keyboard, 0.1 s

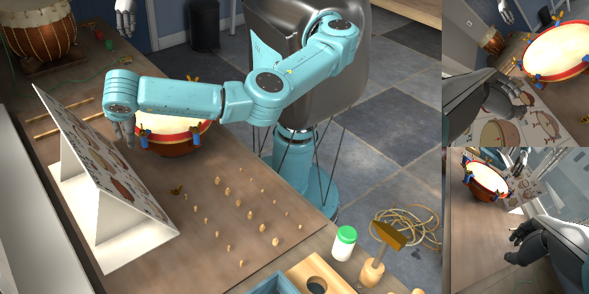R -312 579 1245, 0 100 0, -25 -1 -97, 26, tips 15 26 125, 24 67 126, 6 67 125. L -230 601 707, 0 100 0, 52 0 -85, 27, tips 16 -25 124, 24 -68 126, 6 -68 126. Base. Camera 790, -1 67 75, 100 1 0

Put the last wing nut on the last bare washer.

L> d18 f16 s8 e2
